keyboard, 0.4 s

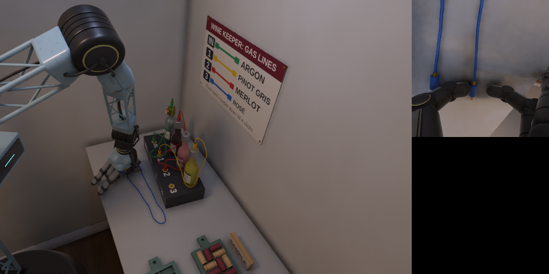R -270 935 800, -14 99 6, -69 -6 -72, 28, tips 0 -31 157, 30 120 161, 0 21 157, -30 117 164. Base. Camera 942, 7 64 77, 99 -12 0

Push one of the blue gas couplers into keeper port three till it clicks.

> z3 thumb 0 -2 3 index 0 7 -6 middle 0 10 5 ring 0 8 -6
